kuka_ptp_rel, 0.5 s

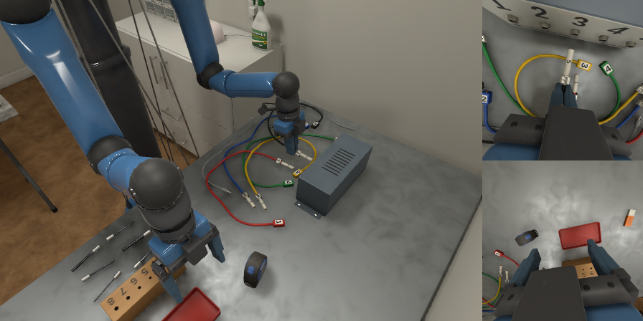R joints 11 31 94 0 -112 -6, 618 -316 989, 22 -4 -98, -7 -100 2, 94. L joints -2 6 105 0 -101 0, 505 196 852, 17 -1 -98, -5 -100 0, 6. Torso joints 685. Base. Camera 868 -449 1553, -47 52 -71, 77 63 -5

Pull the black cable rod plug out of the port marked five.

R: PTP_REL {A1 -0.01, A2 -0.02, A3 0.07, A4 0.00, A5 -0.04, A6 0.00}
L: PTP_REL {A1 5.69, A2 2.04, A3 -2.52, A4 1.02, A5 0.45, A6 -5.42}
L: GRIP(0.1)
